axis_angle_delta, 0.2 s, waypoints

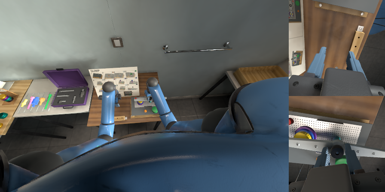R 451 -149 148, 0 0 -100, 19 -98 0, 37. L 460 126 171, 0 0 -100, -99 15 0, 49. Base. Camera 93 -14 905, 45 -10 -89, -22 -98 0

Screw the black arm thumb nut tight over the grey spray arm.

right position: 0.0 0.0 0.0; rotation: 0.03 -0.07 -1.00 0.1; gripper: 0.0
base: 0.0 0.0 0.0
